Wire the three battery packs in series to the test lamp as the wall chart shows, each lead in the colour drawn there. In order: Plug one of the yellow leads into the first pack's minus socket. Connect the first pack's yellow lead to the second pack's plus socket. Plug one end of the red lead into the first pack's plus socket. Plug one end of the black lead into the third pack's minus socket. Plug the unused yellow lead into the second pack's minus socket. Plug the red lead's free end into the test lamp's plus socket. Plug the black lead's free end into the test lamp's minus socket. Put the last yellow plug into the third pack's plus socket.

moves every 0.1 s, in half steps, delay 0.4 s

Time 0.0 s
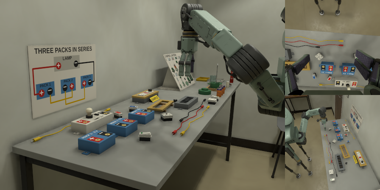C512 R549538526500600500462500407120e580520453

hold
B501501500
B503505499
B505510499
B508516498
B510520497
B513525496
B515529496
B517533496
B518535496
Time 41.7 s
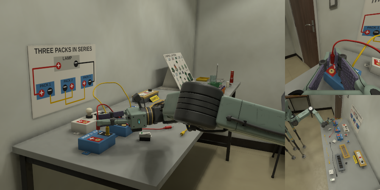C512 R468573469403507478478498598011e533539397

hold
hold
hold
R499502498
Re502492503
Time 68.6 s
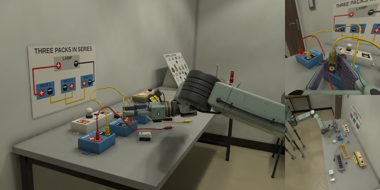C512 R487575508401508493493498600011e540537429

R500512500
R500512500
R500512500
R500512500e502498503
R500512500e505494506
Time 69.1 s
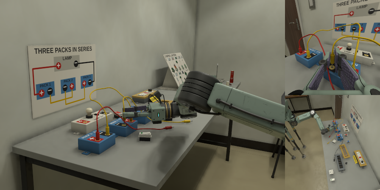C512 R487577508401508493493498600011e540538429

R500514500500500500500e504496505
R500514500e502500506
R500516500e502500506
R500520500e504498505
R500522500e501506504
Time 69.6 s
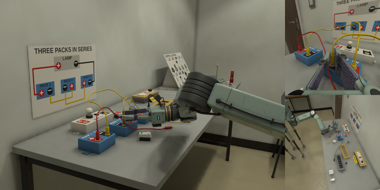C512 R487580508400507493493498600011e540538430

R500520500e498508501
R500524500
R500530500
R500534500
R500538500
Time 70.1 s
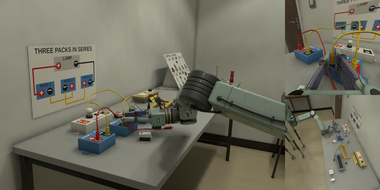C512 R487582508400506493493497600011e541538432

R500538500
R498504501499500498500
hold
hold
hold
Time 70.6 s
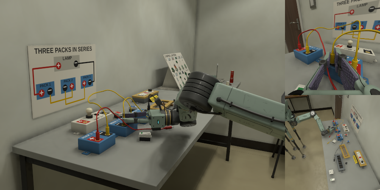C512 R487583508400503493493497600011e541539433

hold
hold
R498506501
hold
R498508501
hold
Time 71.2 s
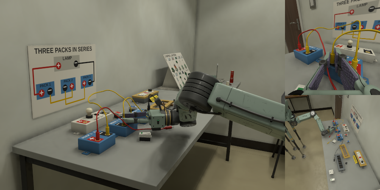C512 R487583508400503493493497600011e541539432

hold
R498502501
R498498501502500499514
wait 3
R503498500
R516496501
R531484502499500498500
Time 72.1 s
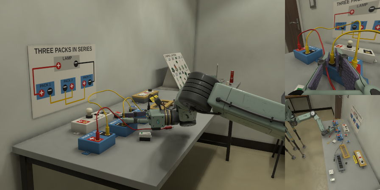C512 R487583508400504493493497600021e541539432

R538446497500500490500
R540408487501498482500
R540408467502494466500
R540428450504492452500
R527454430505492446500
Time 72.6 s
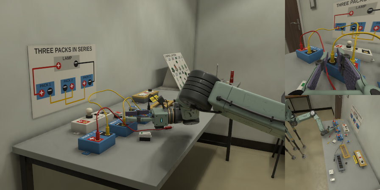C512 R491580508400505493493497600025e541538432

R514468412506492445500
R501480392507492442500
R494488385508492444500
R490494390508492451500
R492498406507492460500
